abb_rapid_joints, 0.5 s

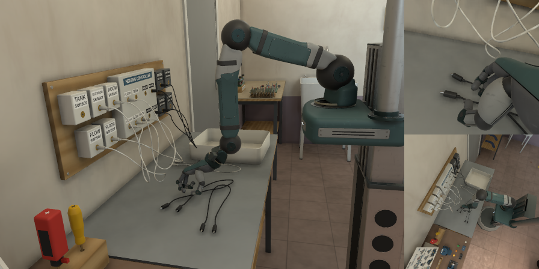R joints -16 61 120 -47 43, 535 170 42, 15 47 -87, 95 -30 0, 12, tips 17 28 106, 18 66 107, 6 43 74. Torso joints 757. Base. Camera 173 1135 566, 28 -92 -28, -96 -28 -5
MoveAbsJ [-15.9,61.1,120.0,-47.0,43.3], vmax, fine, tool0;
g_MoveTo 11.8;
Set_thumb [17.3,27.8,106.4];
Set_index [17.5,65.9,107.5];
Set_middle [6.3,43.4,74.1];
Set_torso [756.9];
Set_base [0.0,0.0,0.0];

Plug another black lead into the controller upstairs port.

MoveAbsJ [-18.7,66.3,108.5,-36.6,32.6], vmax, fine, tool0;
Set_thumb [17.4,27.5,106.9];
Set_index [17.1,65.5,107.7];
Set_middle [6.2,43.4,73.9];
Set_base [0.2,0.0,0.0];
